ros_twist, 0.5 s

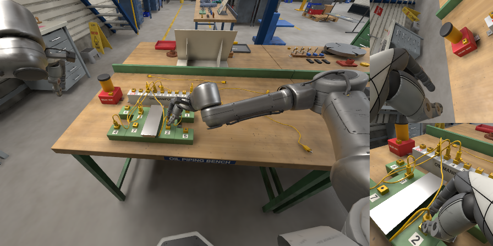R 586 -11 83, -11 47 -88, 98 17 -3, 1, tips 16 38 134, 17 61 136, 7 49 68, -11 47 60. L 626 345 253, -5 30 -95, -98 -18 0, 13, tips 15 -30 134, 16 -71 136, 7 -47 80, -11 -43 71. Base. Head -9 46. Camera 135 -11 532, 69 -11 -72, -15 -99 0

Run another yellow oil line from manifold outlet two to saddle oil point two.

right_twist: {linear: {x: 0.000, y: 0.000, z: -0.017}, angular: {x: 0.00, y: 0.00, z: 0.00}}
right_gripper: {position: 0.000}
right_thumb: {thumb_x: 0.003, thumb_y: 0.014, thumb_z: -0.010}
right_index: {index_x: 0.003, index_y: -0.016, index_z: -0.014}
right_middle: {middle_x: 0.000, middle_y: 0.000, middle_z: 0.000}
right_ring: {ring_x: 0.000, ring_y: 0.000, ring_z: 0.000}
left_twist: {linear: {x: 0.000, y: 0.000, z: 0.000}, angular: {x: 0.00, y: 0.00, z: 0.00}}
left_gripper: {position: 0.013}
left_thumb: {thumb_x: 0.000, thumb_y: 0.000, thumb_z: 0.000}
left_index: {index_x: 0.000, index_y: 0.000, index_z: 0.000}
left_middle: {middle_x: 0.000, middle_y: 0.000, middle_z: 0.000}
left_ring: {ring_x: 0.000, ring_y: 0.000, ring_z: 0.000}
cmd_vel: {linear: {x: 0.000, y: 0.000}, angular: {z: 0.000}}
head: {pan: 0.00, tilt: 0.00}
